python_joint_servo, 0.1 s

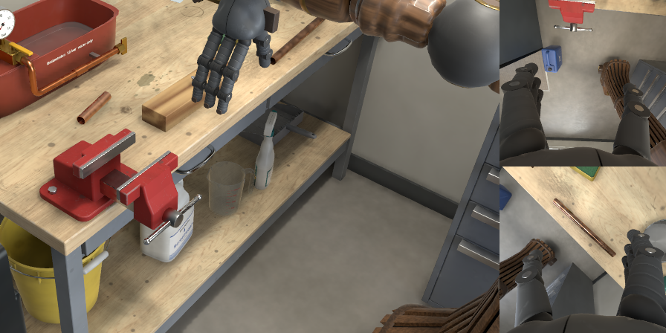R joints 44 9 75 24 -109 45, 693 -247 215, 17 27 -95, 76 -65 -4, 126, tips 0 -75 145, 23 74 147, 0 74 147, -23 74 147. L joints 3 100 106 -79 90 -74, 435 525 367, 0 0 -100, 0 -100 0, 126, tips 0 76 145, 23 -74 147, 0 -74 147, -23 -74 147. Torso joints 915. Camera -48 1305 957, 38 -67 -64, -82 -56 10
right.servo_j([0.774, 0.152, 1.306, 0.418, -1.903, 0.785])
right.gripper.move(0.126)
right.move_thumb(0.000, -0.075, 0.145)
right.move_index(0.023, 0.074, 0.147)
right.move_middle(0.000, 0.074, 0.147)
right.move_ring(-0.023, 0.074, 0.147)
left.servo_j([0.055, 1.751, 1.855, -1.383, 1.573, -1.291])
left.gripper.move(0.126)
left.move_thumb(0.000, 0.076, 0.145)
left.move_index(0.023, -0.074, 0.147)
left.move_middle(0.000, -0.074, 0.147)
left.move_ring(-0.023, -0.074, 0.147)
torso.move(0.915)

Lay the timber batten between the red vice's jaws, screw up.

right.servo_j([0.774, 0.152, 1.303, 0.417, -1.901, 0.784])
left.servo_j([0.047, 1.758, 1.853, -1.378, 1.565, -1.293])
left.move_thumb(0.000, 0.075, 0.145)
left.move_index(0.023, -0.073, 0.147)
left.move_middle(0.000, -0.073, 0.147)
left.move_ring(-0.023, -0.073, 0.147)
